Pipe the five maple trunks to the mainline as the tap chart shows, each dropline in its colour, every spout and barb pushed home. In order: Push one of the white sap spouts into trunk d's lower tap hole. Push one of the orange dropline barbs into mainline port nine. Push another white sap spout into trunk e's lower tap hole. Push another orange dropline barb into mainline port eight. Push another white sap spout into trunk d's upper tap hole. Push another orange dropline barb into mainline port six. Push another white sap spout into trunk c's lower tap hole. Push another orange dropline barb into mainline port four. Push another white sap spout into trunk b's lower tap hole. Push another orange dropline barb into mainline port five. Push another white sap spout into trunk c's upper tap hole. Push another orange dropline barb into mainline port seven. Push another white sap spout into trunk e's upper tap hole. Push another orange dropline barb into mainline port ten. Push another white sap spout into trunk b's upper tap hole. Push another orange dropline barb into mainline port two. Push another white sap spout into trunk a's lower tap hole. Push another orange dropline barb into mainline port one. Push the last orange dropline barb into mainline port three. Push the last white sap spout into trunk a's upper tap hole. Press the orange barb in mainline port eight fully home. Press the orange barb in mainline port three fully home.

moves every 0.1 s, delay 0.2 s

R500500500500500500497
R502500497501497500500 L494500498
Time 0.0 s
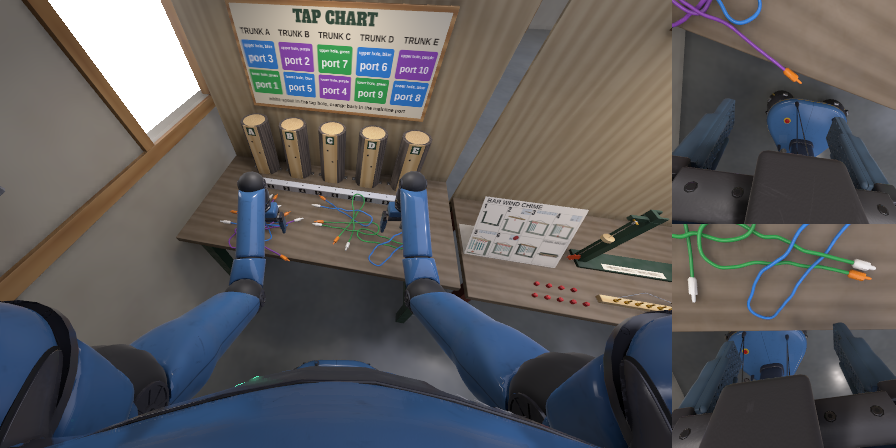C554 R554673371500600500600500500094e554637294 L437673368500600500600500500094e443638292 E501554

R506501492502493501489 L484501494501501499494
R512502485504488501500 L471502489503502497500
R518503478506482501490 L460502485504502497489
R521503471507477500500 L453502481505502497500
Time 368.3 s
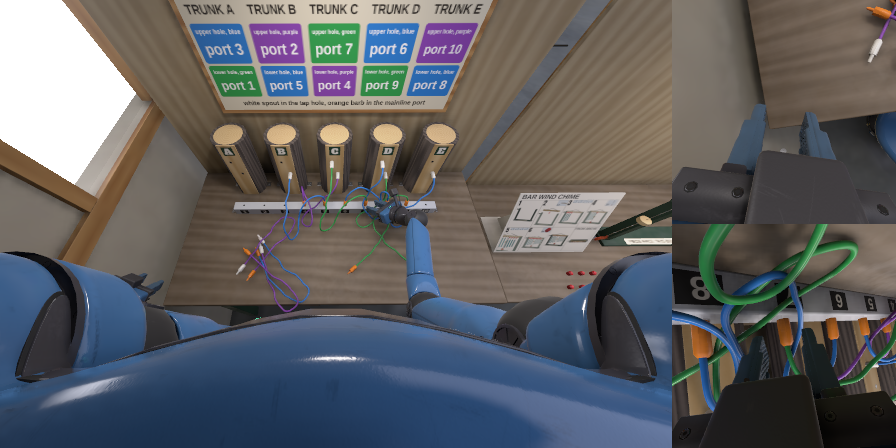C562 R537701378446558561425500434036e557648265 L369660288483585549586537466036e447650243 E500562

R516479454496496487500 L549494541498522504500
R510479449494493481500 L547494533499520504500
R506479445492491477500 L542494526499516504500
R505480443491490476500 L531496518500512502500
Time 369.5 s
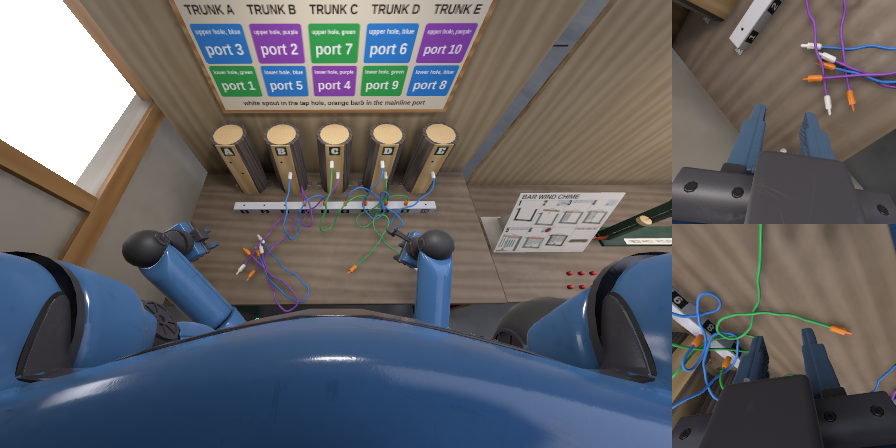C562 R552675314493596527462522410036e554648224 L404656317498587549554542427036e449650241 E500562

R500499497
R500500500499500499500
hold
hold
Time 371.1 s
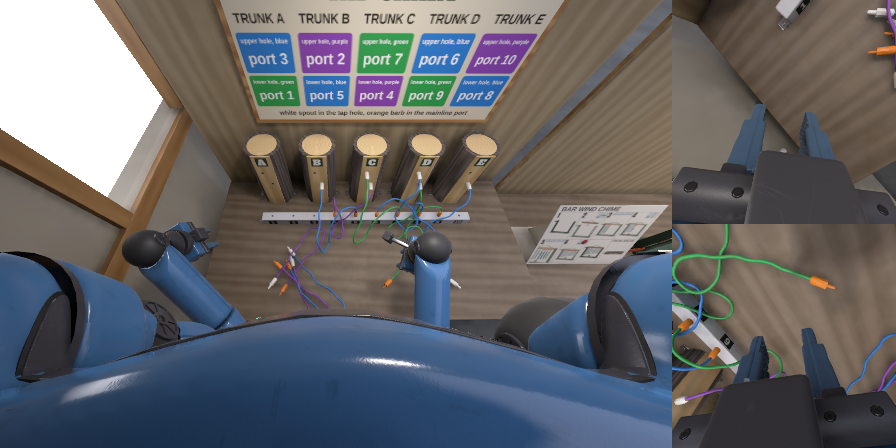C562 R554673309500598521468520407036e557648222 L404656317499587549554542427036e451650240 E500562

L504498499
hold
hold
hold
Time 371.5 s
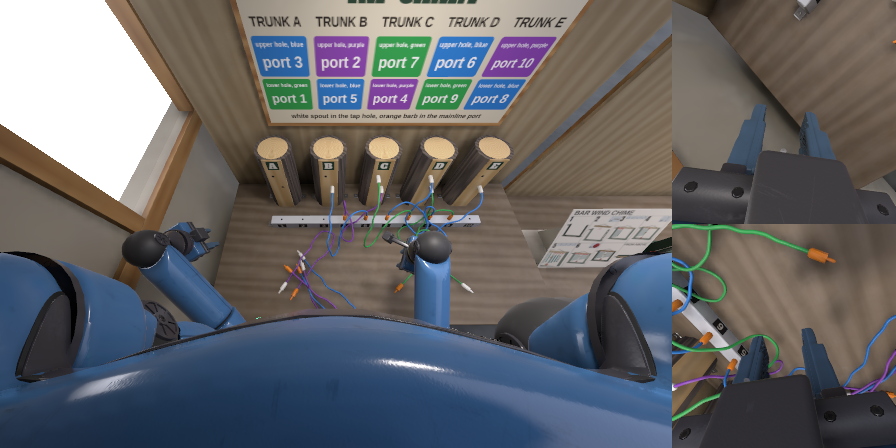C562 R554673309500598521468520407036e557648223 L404656317499587549554542427036e451650240 E500562

hold
hold
hold
hold
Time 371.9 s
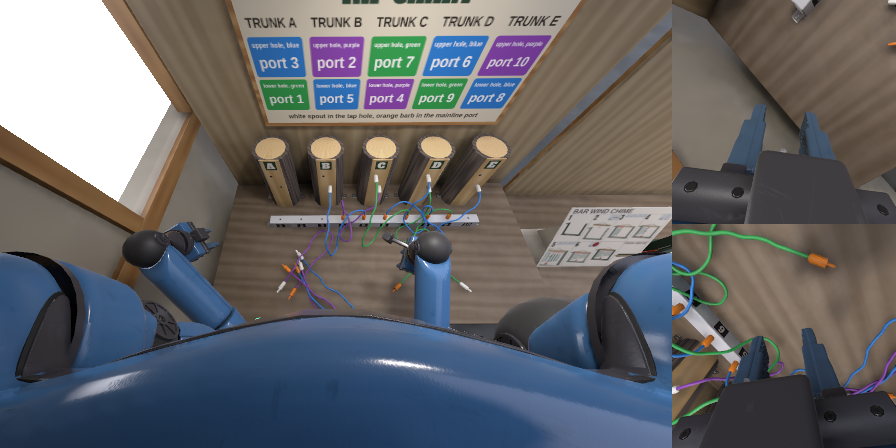C562 R553673309499598521468520408036e553648224 L403655318498587549554542427036e448650241 E500562

hold
hold
R497501500499495499500
R491502502499489499500
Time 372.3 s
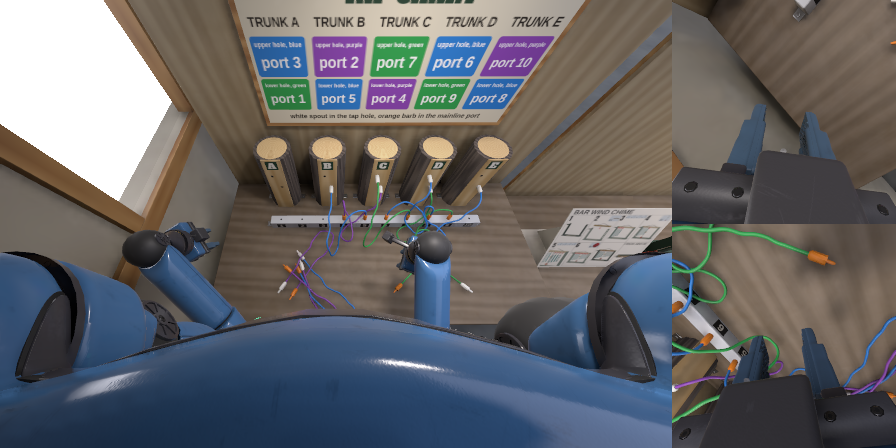C562 R553673309500598521468520407036e555648223 L404656317498587549554542427036e449650241 E500562

R485504503498482498500
R481505503498476498500
R480506503498473498500
R480506502497471498500
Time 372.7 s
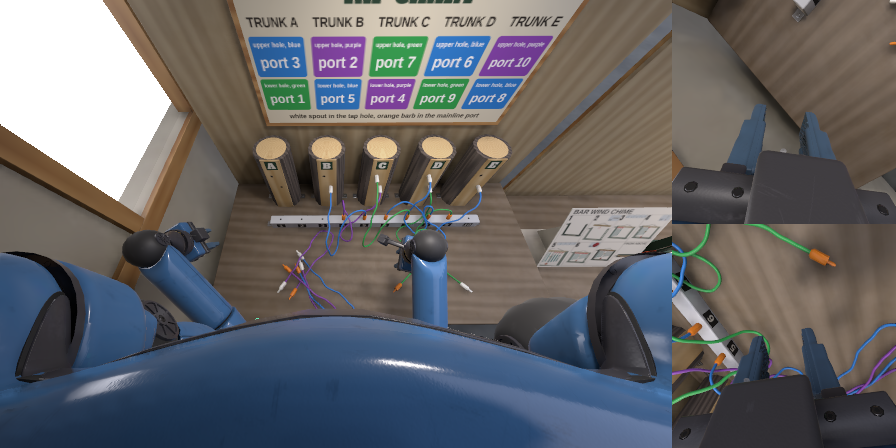C562 R550674309498598519483519403036e556648225 L404656317498587549554542427036e449650241 E500562

R479506502497471498500
R478506503498471499500
R478505502498471500500
R478505502498471500500
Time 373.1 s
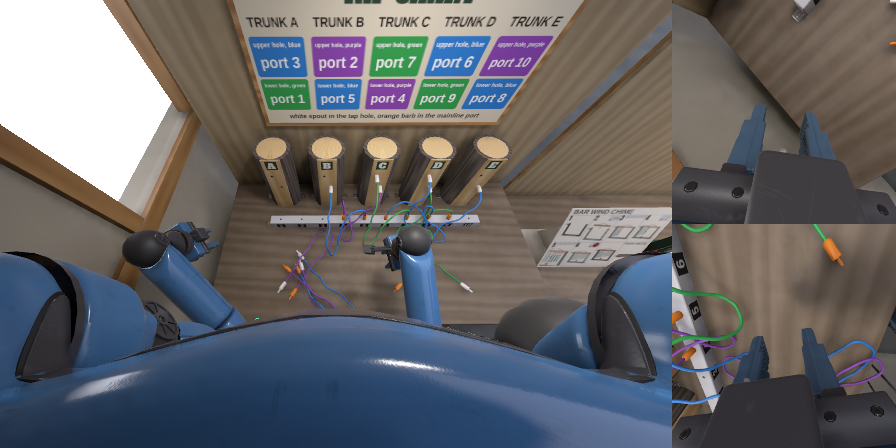C562 R540677311495599514526515405036e557649230 L404656317498587549554542427036e449650241 E500562

R478505501499471500500
R477505501499471500500
R478505501499471501500
R478505501500471502500
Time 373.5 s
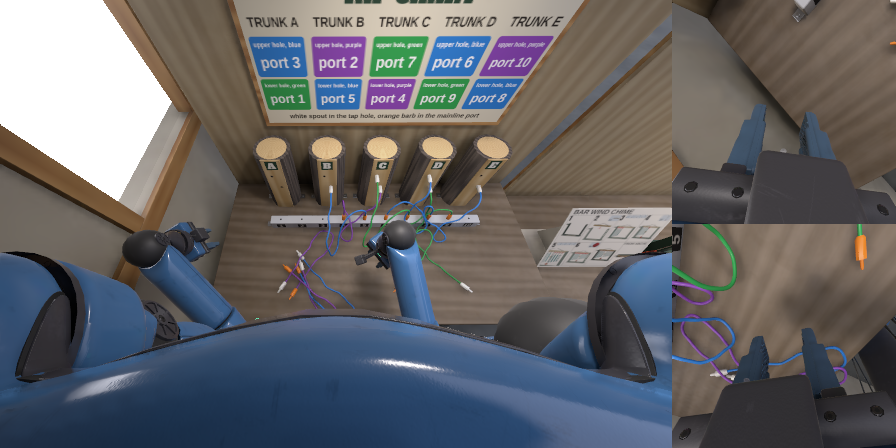C562 R531679311491599508566512425036e558650235 L404656317498587549554542427036e449650241 E500562

R477505501500472502500
R477504500500472502500
R477504500500471502500
R477504500501471502500
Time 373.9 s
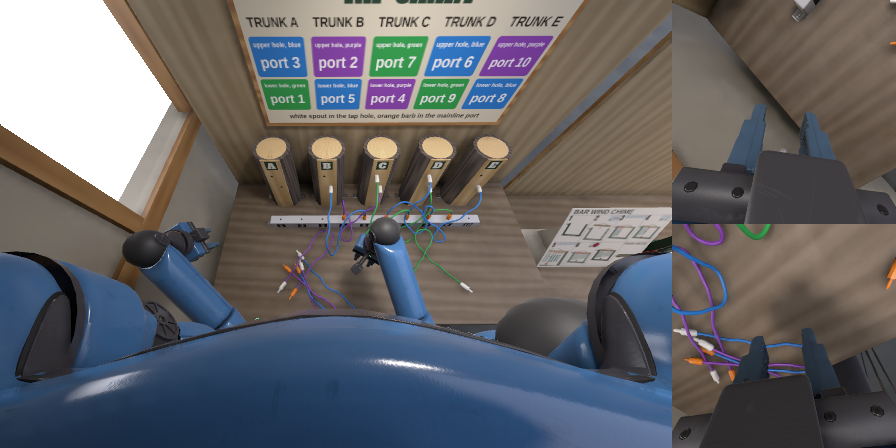C562 R520682311487599502591513461036e556650240 L404656317498587549554542427036e449650241 E500562

R477504499501471503500
R477504498500471504500
R477504499500472504500
R477504498500472504500
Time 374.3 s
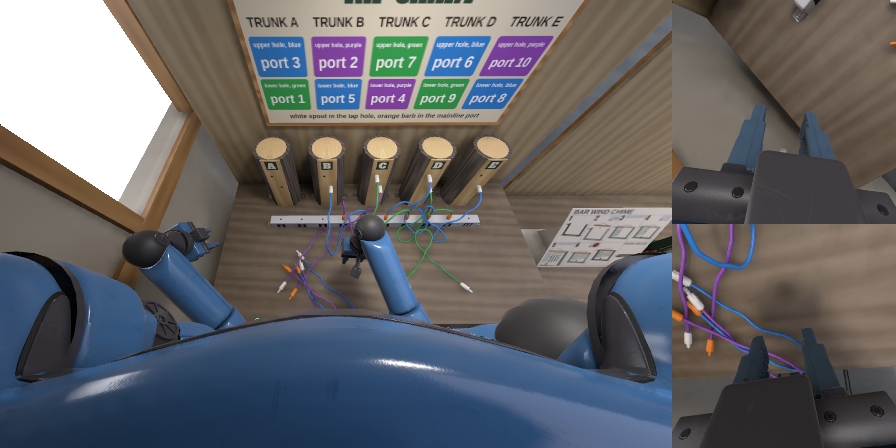C562 R510684311484599496599516504036e554650245 L404656317498587549554542427036e449650241 E500562

R477503498501471504500
R477503498501471505500
R477503497501472506500
R477503497501472506500
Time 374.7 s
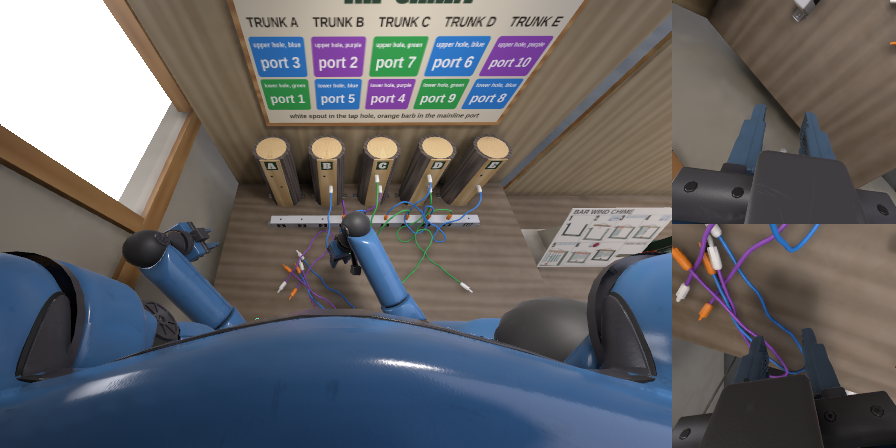C562 R500686310482598489586521546036e551650251 L404656317498587549554542427036e449650241 E500562

R477503497502472506500
R477503497502472507500
R477503496501472508500
R477502496502472508500
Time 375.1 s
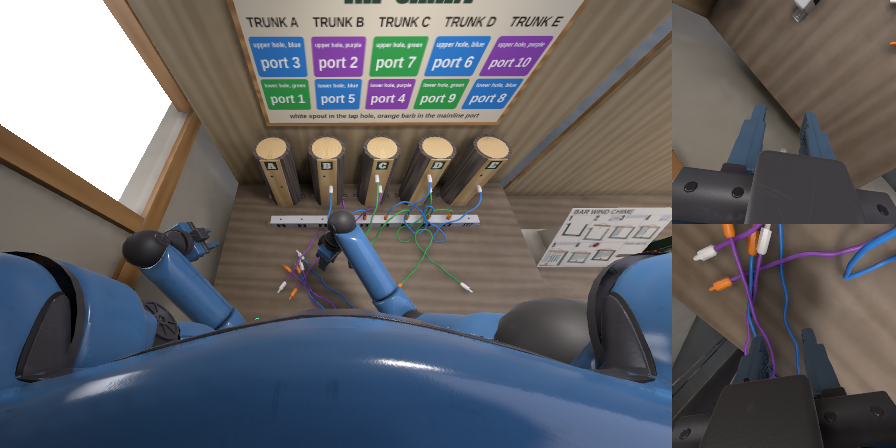C562 R489687309479596482556526578036e547650256 L404656317498587549554542427036e449650241 E500562

R477502495502473508500
R477502495502473508500
R477502495502473509500
R477502494502473510500
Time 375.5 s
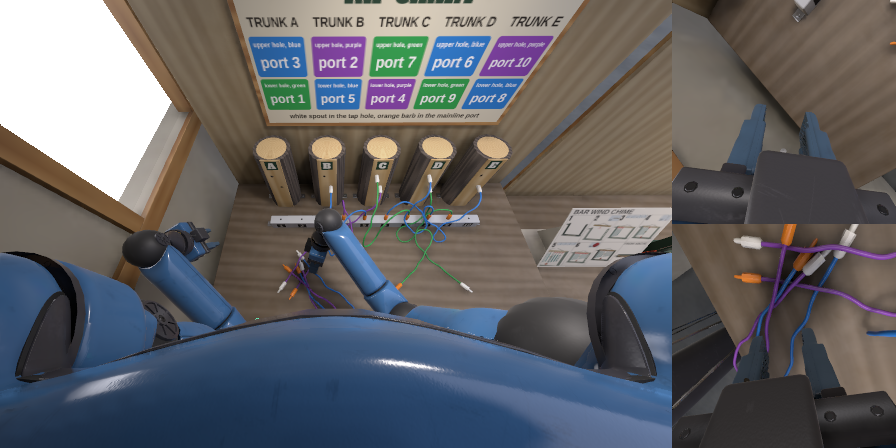C562 R481688307478594476520529594036e542648260 L404656317498587549554542427036e449650241 E500562

R477502494503473510500
R477502494503473510500
R478501494503473511500
R478501494503474511500
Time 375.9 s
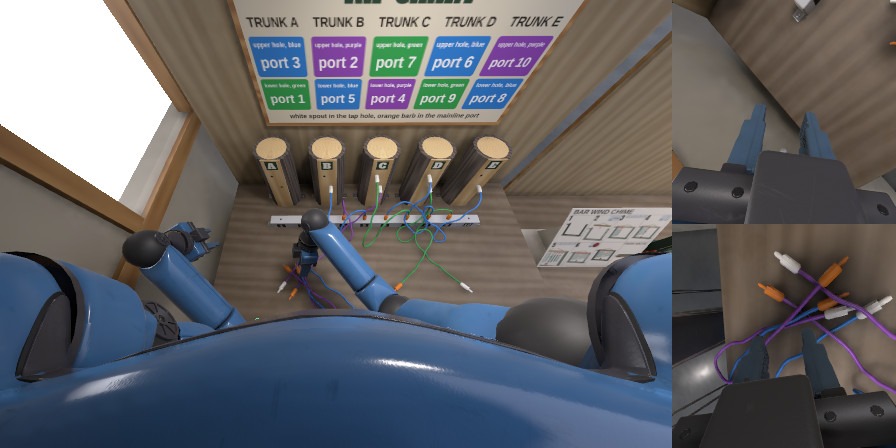C562 R469690304476592468471525593036e537647264 L404656317498587549554542427036e449650241 E500562

R477504493503474511500
R477508494502475512500
R478518495502478511500
R481527497502482509500
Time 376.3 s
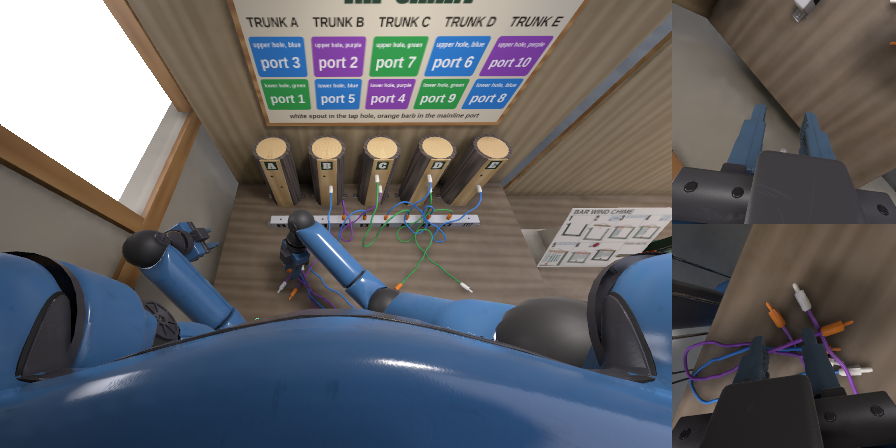C562 R459691301476589462433513573036e531644268 L404656317498587549554542427036e449650241 E500562

R486525498502489506500
R492518499501494504500
R497509500
hold
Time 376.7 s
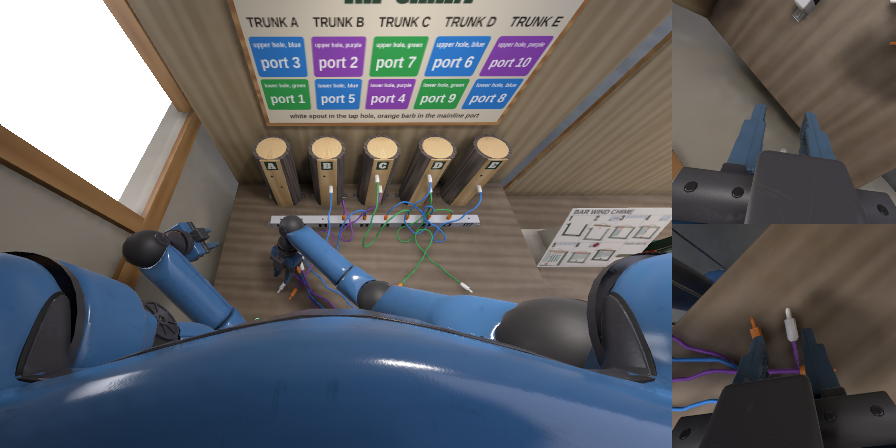C562 R451701299475587457415502553036e525641272 L404656317498587549554542427036e449650241 E500562

R500500500
hold
R500501500
R499508498501500500500
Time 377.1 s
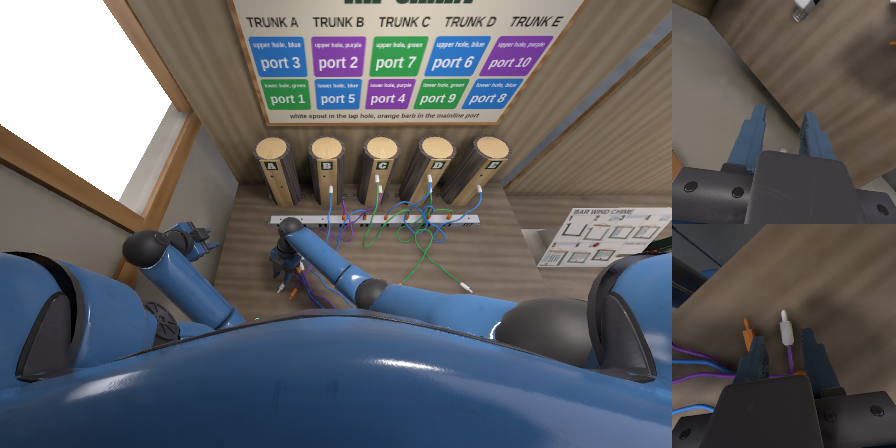C562 R450703299475586456414500551036e524641272 L404656317498587549554542427036e449650241 E500562

R497515496501501500500
R497520494
R497522494501501500500
R498520496
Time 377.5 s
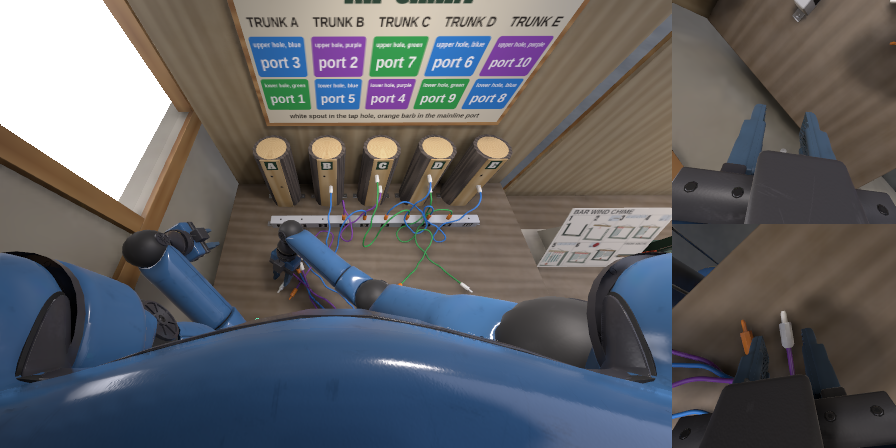C562 R449707298474587457414500551036e524641272 L404656317498587549554542427036e449650241 E500562

R499517499
R500514500
R500510500
R500505501
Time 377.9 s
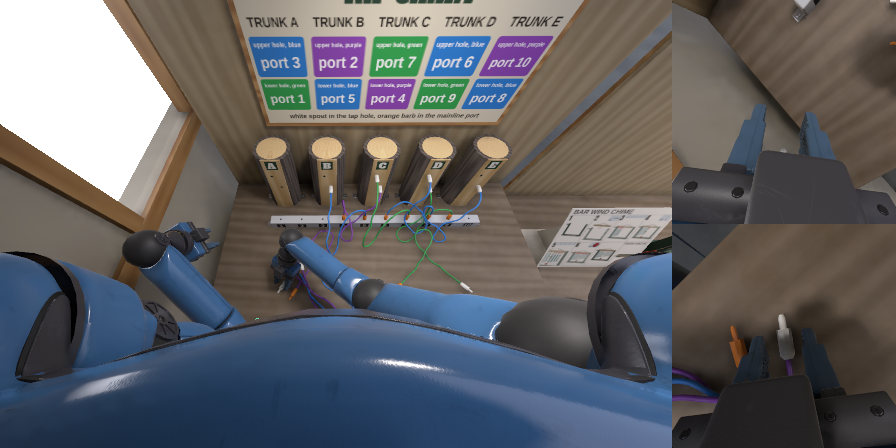C562 R448716297474587458414500552036e522640273 L404656317498587549554542427036e449650241 E500562

hold
hold
R501499499500500500464
hold
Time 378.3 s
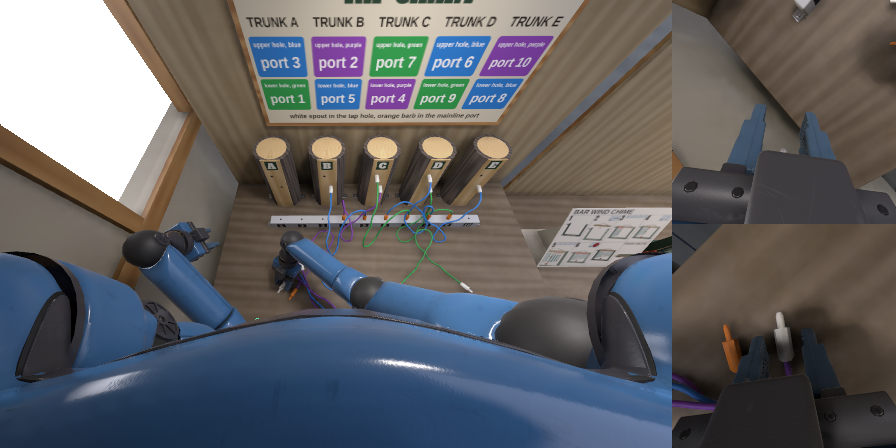C562 R448719297474587458415499552036e521639273 L404656317498587549554542427036e449650241 E500562

R500500500
hold
hold
hold
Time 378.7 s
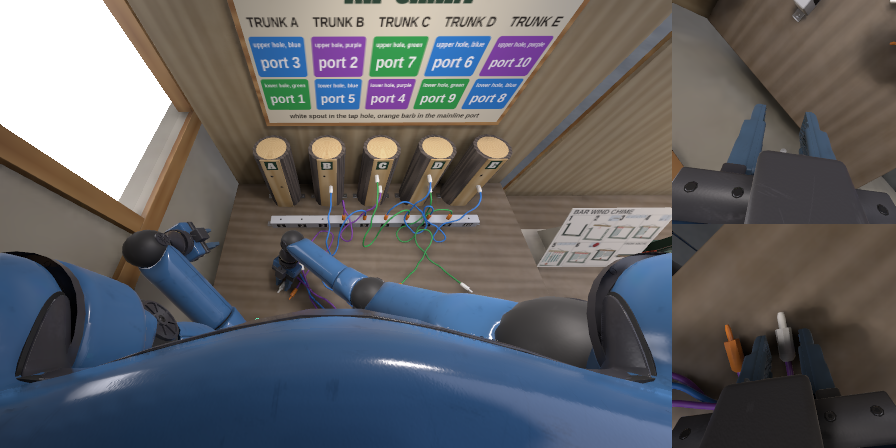C562 R448719296474587458415499552023e521640273 L404656317498587549554542427036e449650241 E500562

hold
hold
R500490500
R500479500499501500500
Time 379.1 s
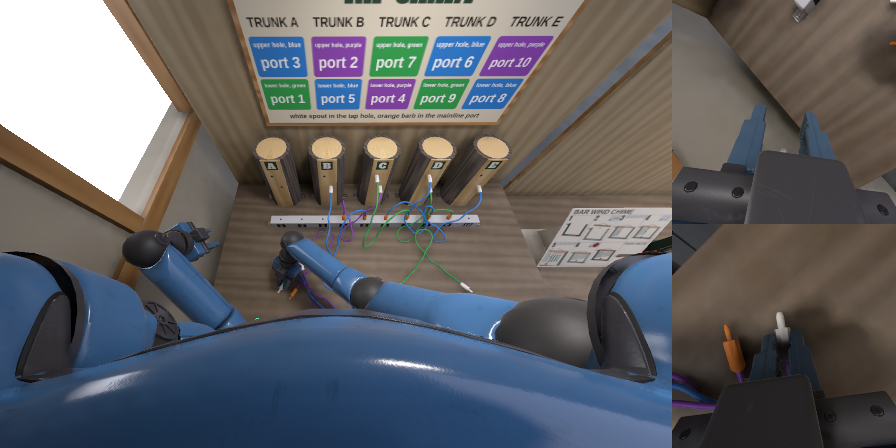C562 R448719297474587458415499552014e521639273 L404656317498587549554542427036e449650241 E500562

R501472502496503504500
R503468505491505508500
R505462508486508512500
R506458509482510515500
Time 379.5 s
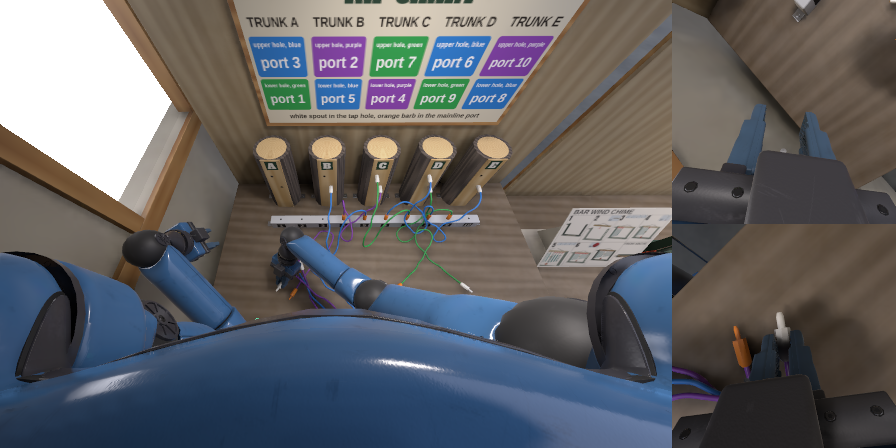C562 R448711297471585457416499554014e524641272 L404656317498587549554542427036e449650241 E500562

R507455510481510516500
R508452511482509515500
R508449509485509513500
R508447508487510511500
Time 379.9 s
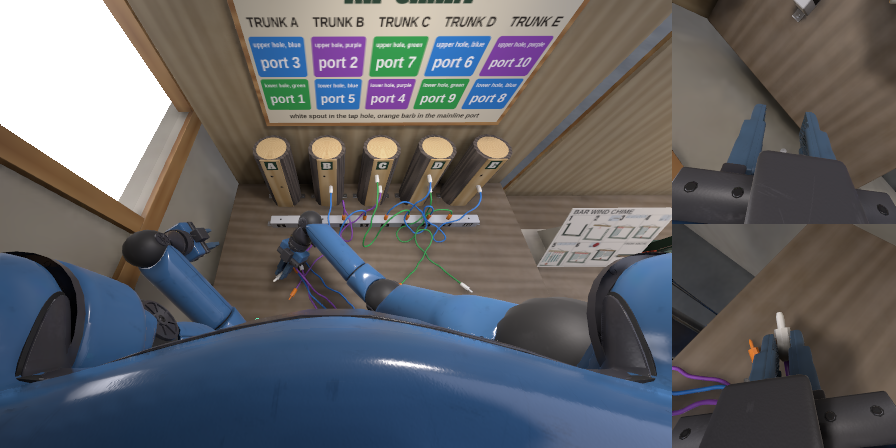C562 R451693301449565444425497566014e531643273 L404656317498587549554542427036e449650241 E500562

R508446506490509510500
R508446505493509509500
R508446505493508508500
R508446505493507508500
